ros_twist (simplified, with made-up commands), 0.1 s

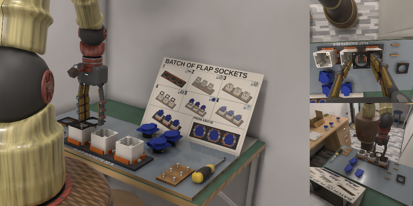R 527 301 121, 0 1 -100, 0 100 1, 62. Camera -309 -507 559, 79 53 -31, 57 -82 5

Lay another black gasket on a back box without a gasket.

twist: {linear: {x: 0.006, y: -0.124, z: -0.027}, angular: {x: 0.00, y: 0.00, z: 0.00}}
gripper: {position: 0.058}
